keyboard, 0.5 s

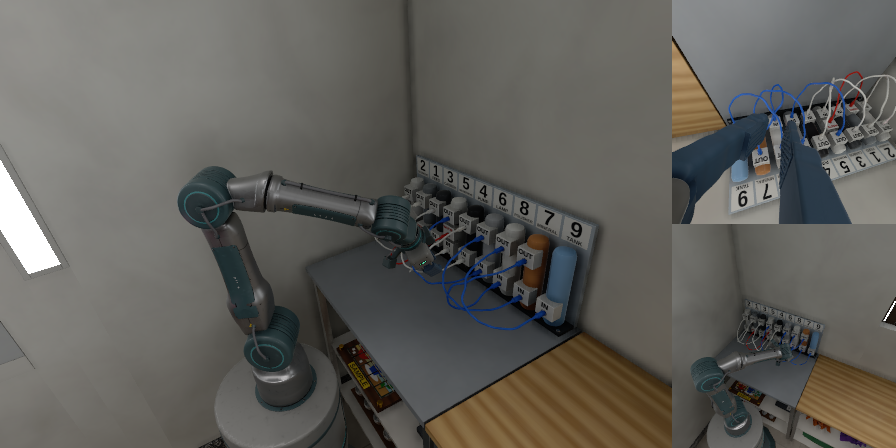R 163 576 810, 40 79 46, -22 -41 89, 21. Base. Camera 867, -6 48 88, 99 13 0

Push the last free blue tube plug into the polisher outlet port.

> a7 r2 s5
